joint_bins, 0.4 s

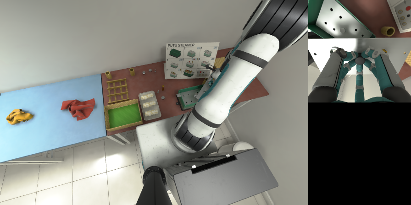R joints 51 29 116 0 35 55, 359 -365 206, 0 0 -100, -27 -96 0, 19, tips 0 -20 146, 20 -6 146, 11 14 146, -9 12 146, -15 -5 146. Torso joints 812. Base. Camera 1 168 936, 41 -11 -90, -27 -96 0

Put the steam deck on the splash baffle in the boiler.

111 118 150 128 116 224 8 128 128 128 128 128 128 128 128 128 128 128 128 128 128 128 128 128 128 128
